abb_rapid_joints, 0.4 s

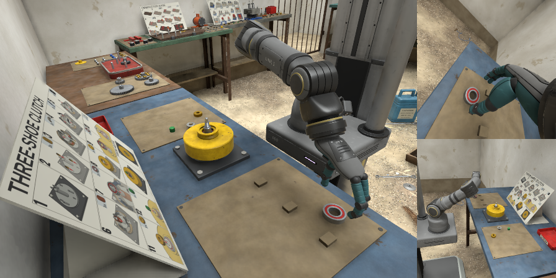R joints 29 55 93 105 -55 47 0, 383 327 55, 0 0 -100, 26 97 0, 66, tips 13 0 105, 20 78 106, 5 79 106. Torso joints 368. Base. Camera 731 495 405, -39 -75 -54, -86 51 -8
MoveAbsJ [28.8,54.8,92.9,105.0,-55.1,46.8,0.1], vmax, fine, tool0;
g_MoveTo 66.1;
Set_thumb [12.9,-0.2,104.7];
Set_index [19.7,78.4,105.6];
Set_middle [5.4,78.6,105.7];
Set_torso [368.2];
Set_base [0.0,0.0,0.0];

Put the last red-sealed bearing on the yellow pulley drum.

MoveAbsJ [28.9,55.0,92.7,105.2,-55.5,46.3,0.0], vmax, fine, tool0;
g_MoveTo 65.9;
Set_thumb [13.0,-0.1,104.6];
Set_index [19.7,79.0,105.6];
Set_middle [5.4,79.1,105.7];
